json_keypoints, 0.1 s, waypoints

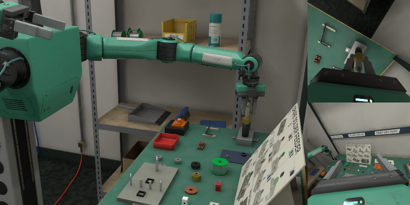R 384 -382 530, 91 31 -28, 31 -95 -3, 110. L 804 357 114, 2 2 -100, 96 27 2, 31. Base. Camera 819 -1051 622, -28 90 -33, 96 29 0
{"right": {"points": [275.4, -419.3, 563.6, 363.9, -320.4, 531.6, 404.8, -443.8, 527.7]}, "left": {"points": [802.2, 354.7, 234.3, 828.8, 364.0, 114.9, 779.3, 350.1, 113.8]}, "base": [0.0, 0.0, 0.000]}

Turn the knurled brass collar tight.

{"right": {"points": [275.3, -418.8, 563.6, 363.8, -320.0, 531.7, 404.8, -443.3, 527.9]}, "left": {"points": [802.7, 353.8, 234.2, 826.8, 352.1, 114.6, 782.9, 361.9, 114.0]}, "base": [-0.1, 0.0, 0.000]}
